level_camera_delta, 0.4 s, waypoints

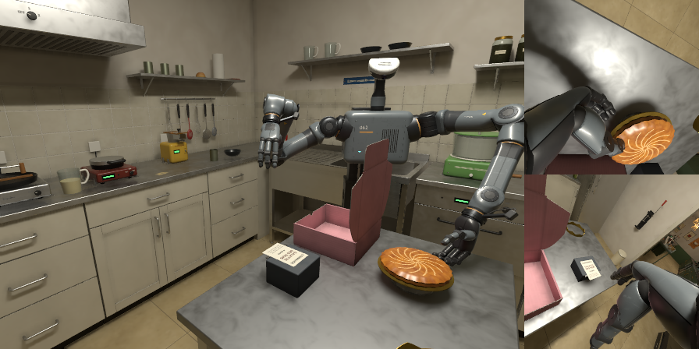R 39 207 952, 0 100 0, -18 0 -98, 96, tips 17 -13 122, 29 106 123, 6 107 125, -18 107 121. L 545 441 727, -93 18 -33, -17 -98 -7, 46, tips 17 -16 123, 26 -78 124, 6 -78 124, -15 -78 121. Base. Camera 512, 0 26 97, 100 1 0

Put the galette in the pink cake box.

R500500499 L478511490500500500501t500501500i500499500m500501500r500500500 B500500500
